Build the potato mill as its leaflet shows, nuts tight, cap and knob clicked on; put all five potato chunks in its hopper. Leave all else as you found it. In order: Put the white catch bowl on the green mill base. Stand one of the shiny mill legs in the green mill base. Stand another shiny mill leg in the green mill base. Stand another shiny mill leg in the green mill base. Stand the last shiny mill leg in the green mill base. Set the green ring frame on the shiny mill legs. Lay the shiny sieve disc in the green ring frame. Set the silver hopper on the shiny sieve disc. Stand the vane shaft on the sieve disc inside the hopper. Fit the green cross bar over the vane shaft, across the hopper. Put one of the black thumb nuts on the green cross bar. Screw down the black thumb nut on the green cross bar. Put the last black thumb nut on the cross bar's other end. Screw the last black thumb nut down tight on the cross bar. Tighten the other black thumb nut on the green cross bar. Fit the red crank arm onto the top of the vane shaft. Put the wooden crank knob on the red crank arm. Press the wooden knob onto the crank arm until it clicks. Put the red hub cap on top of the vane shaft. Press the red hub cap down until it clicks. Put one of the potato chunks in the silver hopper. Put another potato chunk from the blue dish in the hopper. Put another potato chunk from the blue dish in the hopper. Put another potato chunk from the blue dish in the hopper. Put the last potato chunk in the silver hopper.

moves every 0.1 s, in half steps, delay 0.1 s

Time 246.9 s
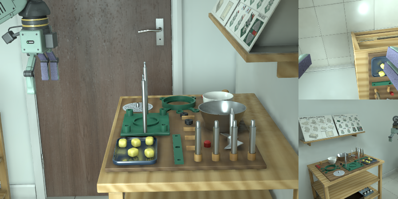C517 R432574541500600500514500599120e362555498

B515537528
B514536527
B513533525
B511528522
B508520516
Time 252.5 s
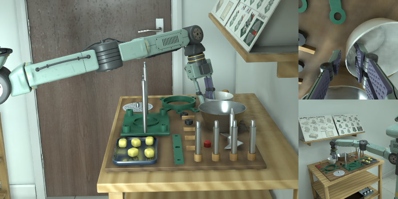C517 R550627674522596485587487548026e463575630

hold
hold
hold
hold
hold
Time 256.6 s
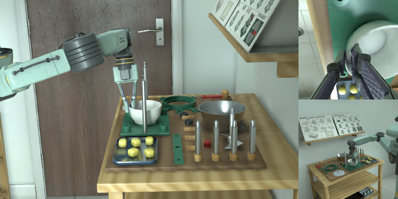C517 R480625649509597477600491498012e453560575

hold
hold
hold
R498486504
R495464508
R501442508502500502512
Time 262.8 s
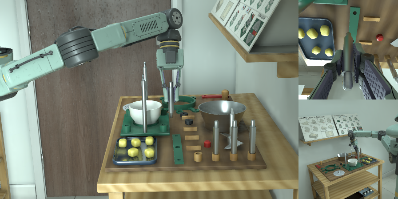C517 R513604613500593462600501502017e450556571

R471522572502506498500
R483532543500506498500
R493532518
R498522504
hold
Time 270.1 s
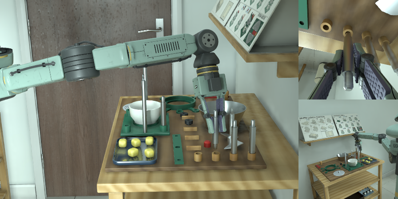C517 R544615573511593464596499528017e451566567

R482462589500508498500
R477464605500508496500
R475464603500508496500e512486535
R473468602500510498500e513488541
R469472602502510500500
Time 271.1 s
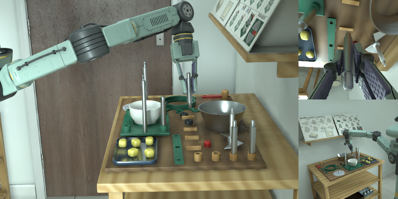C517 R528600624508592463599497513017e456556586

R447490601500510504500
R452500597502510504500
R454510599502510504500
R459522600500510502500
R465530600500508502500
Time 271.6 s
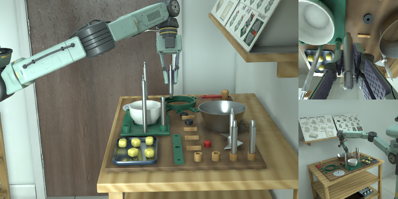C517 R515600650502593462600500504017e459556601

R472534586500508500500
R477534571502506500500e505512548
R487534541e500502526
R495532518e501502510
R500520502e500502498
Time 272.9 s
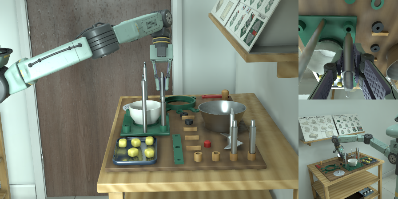C517 R509611669499593463600500499017e461560615

hold
hold
R500514500
R500528500502502498500
R500532500
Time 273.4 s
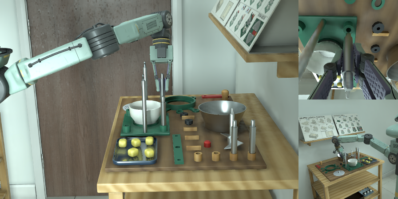C517 R509613668500593463600500499017e461560615

R500528500
R500530500
R500530500
R500518500
hold
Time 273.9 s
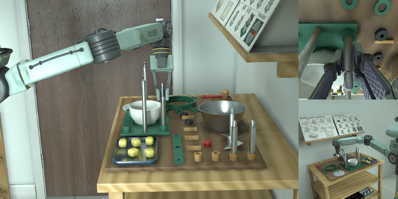C517 R509621668500593464600499498017e462564613

hold
R500504500500500500513
hold
hold
hold
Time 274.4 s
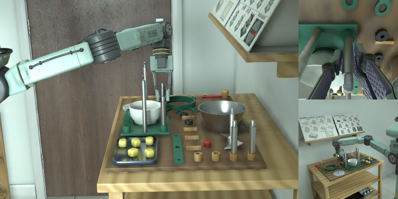C517 R509621668500593463600499498025e463564613

hold
hold
R499492510
R500478528
R501466544
R501460552
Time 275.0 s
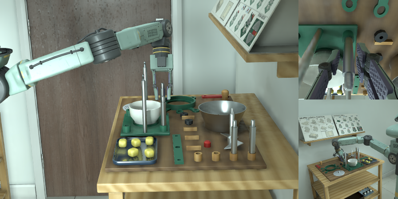C517 R509619671500593464600499498030e462564615

R509466545500498498504
R526478528500498496500
R550488509500498494500
R572494495501498492500
R574496473501490492500
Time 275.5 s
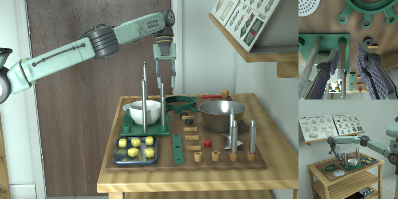C517 R515612680502593464600497499034e460563629

R562492444498478494500
R549488419498468496500
R538484406500462500500
R533484398500460502500
R531484396498458502500
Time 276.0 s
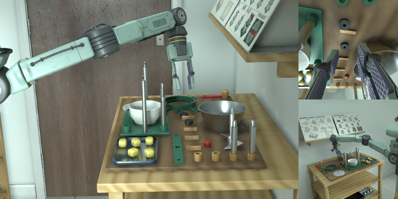C517 R530609664513593465598494520034e461561619

R529484398498458502500
R529484400500460504500
R531484398500460504500
R531486400498460502500
R529486400498460502500
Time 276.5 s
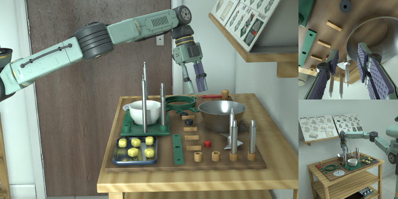C517 R538605637523593471583497555034e458556593

R529484400498460502500
R531484398498460504500e478514432
R531486398498460504500e484528437
R529492398498464502500
R523500397498470500500
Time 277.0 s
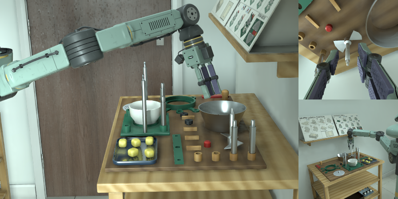C517 R546601610530593480558499582034e452558574

R519506397498478500500
R517516395498488500500
R512522403500494498500
R510526414
R510526435
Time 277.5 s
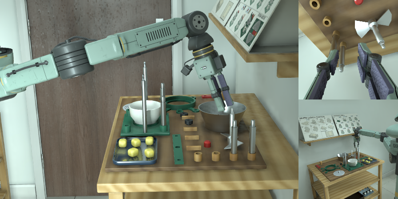C517 R551604582533593484542500591034e447563562

R511528461
R507524484
R504512496
hold
hold
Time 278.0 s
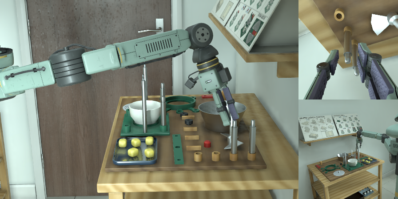C517 R553610573534593485542500591034e446567559

hold
hold
R504520496
R510540493498502498500
R517552491
R518550493500500500500
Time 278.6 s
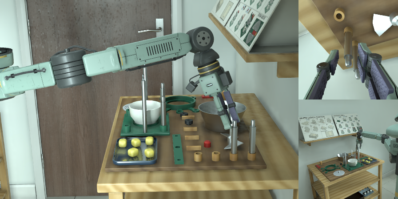C517 R554613572534593484543500590034e447569559

R516544493
R512532493
R506518494
hold
hold
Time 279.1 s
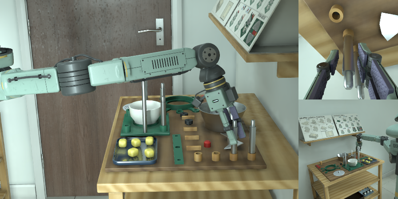C517 R558623570534593484543500590034e449574560

R500500500500500500466
hold
hold
hold
hold
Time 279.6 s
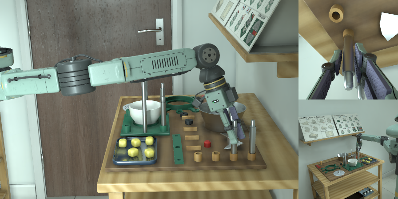C517 R558623570534593484543500591018e449574560

hold
hold
hold
hold
hold
R500476500
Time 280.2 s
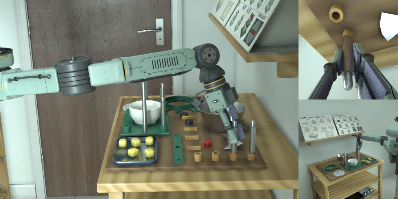C517 R558623570534593484543500591017e449574560

R498452502
R484434507500500498500
R465432514
R446428523500500496500
R432428530
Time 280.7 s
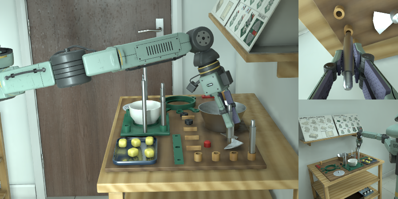C517 R553610572535592484543500591017e446568558

R422436535500500498500
R413448542
R405470548500498502500e452490461
R405488550e462512461
R404500552502498502500e464510466
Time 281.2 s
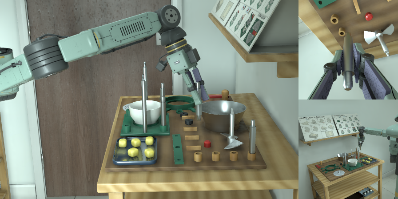C517 R530597583537591484542499591017e433558548

R404504552502496504500
R400508554
R400508554500496504500
R404508554500496504500
R404508556502496506500
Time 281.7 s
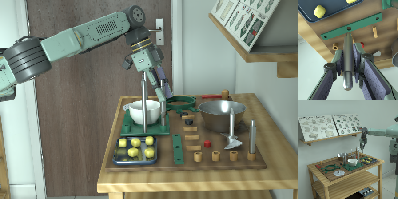C517 R505598597537592485539500592017e423557541

R410510560
R416514567502496504500
R429520580500494502500
R446526587500494502500e548508527
R461528582502494502500e564528532
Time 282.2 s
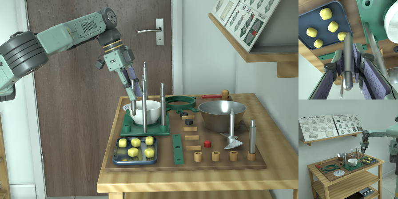C517 R482603617535593486535501594017e424555543

R474528566502496500500e552524527
R483530539
R493532518500498500500
R498520504
hold
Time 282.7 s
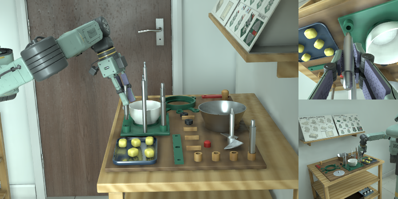C517 R478611627535593487533501595017e432558547

R500498500
hold
R500502500
R498512500
R498524502
R498528502
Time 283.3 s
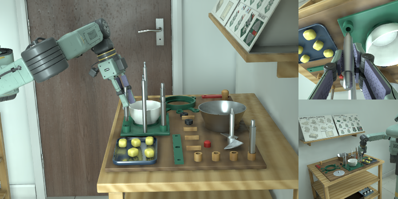C517 R478612627535593488532500595017e432559547

R498528502
R498528500
R500528500
R500518500
hold
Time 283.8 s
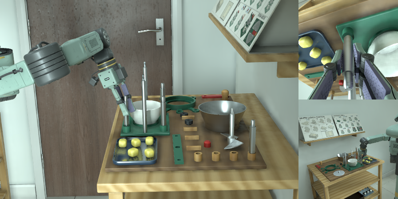C517 R478620627535593487532500595017e433562547

hold
hold
R500502500500500500513
hold
hold
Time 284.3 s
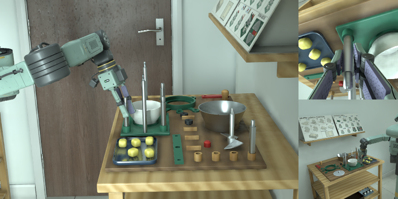C517 R477621627536593487532500595020e433562547

hold
hold
hold
R490492503
R473480508
R459468513
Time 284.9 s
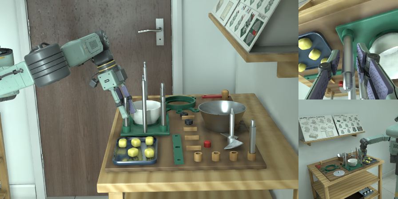C517 R477620627536593488532500595030e433562547

R451462517
R463458514500500500504
R490458505
R520452497500498500500
R549438491498498498500
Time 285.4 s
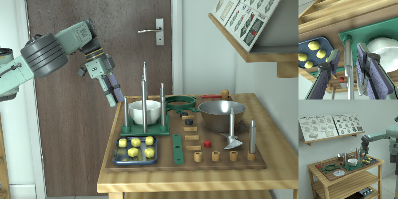C517 R468609630536592488532500595034e431555549

R565426486498498496500
R569422484498498494500
R573420483498496494500
R576422479498496494500
R578436471498498494500
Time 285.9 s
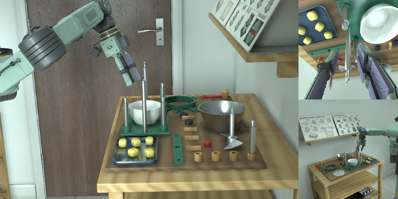C517 R484591627539591488530500595034e431552550

R583452457498498494500
R588474444498496496500
R582500433498496498500
R581518427498496498500
R581528429498496498500
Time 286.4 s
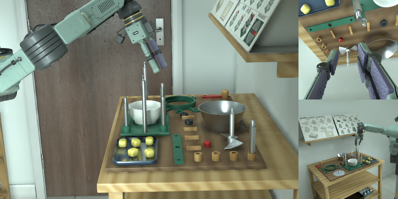C517 R506581615542590488527500596034e431552551

R581534431498498496500
R580540433498498496500
R582542435498498494500
R582542441498498494500
R580544443498498494500e520540501
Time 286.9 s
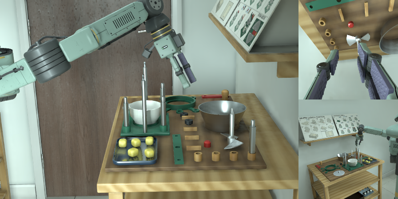C517 R527589596544589488525501597034e434560548

R580546443499498492500
R582546441
R584546441499498492500
R580544445499498492500
R575542449501500492500
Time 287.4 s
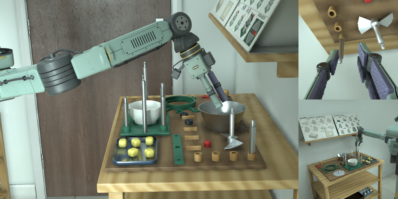C517 R549601581548587488523501597034e440570551

R563540460500500494500
R544536477
R525524492
R510512499
hold
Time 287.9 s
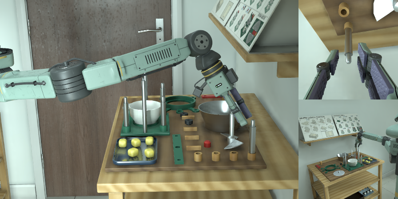C517 R563610572551585488523500597034e446576556

hold
R510518499
R520538495498500498500
R526548496
R526546494
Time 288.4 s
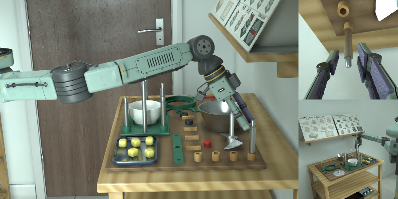C517 R565614571552585488523500597034e447578557

R524540496
R520530495
R510518499
hold
hold
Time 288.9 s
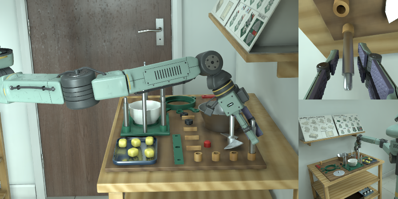C517 R571623570552585488523500597034e451583561

R500498500500500500466
hold
hold
hold
hold
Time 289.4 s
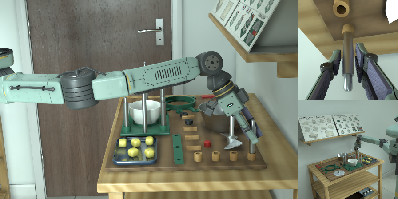C517 R571623570552584487523500597018e451583561

hold
hold
hold
hold
hold
R500476500
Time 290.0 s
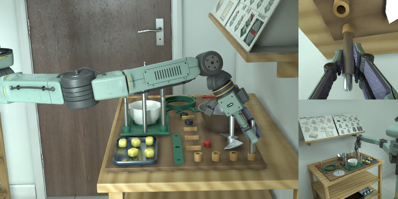C517 R571623570552584487523500597017e451583561

R498452502500498500500
R489436515500494498500
R476434531500488498500
R461430546500480496500
R450426559500474496500e468478464
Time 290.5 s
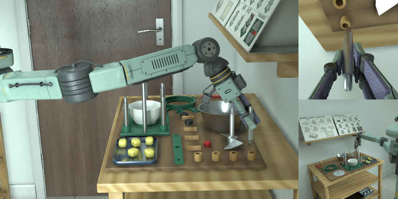C517 R569612573553584490518500598017e449577559

R444428567500474496500
R441436568498476498500
R435446572500480500500
R429456576500484500500
R425470579500488502500
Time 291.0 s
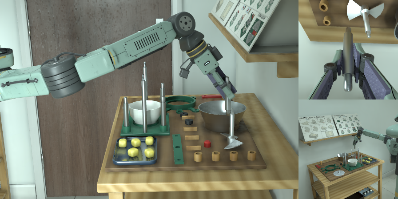C517 R554595590557582501497501600017e441570551

R423482579500492504500
R421492577502494504500
R419494579502496504500
R417496579502498506500
R419498579e501484508
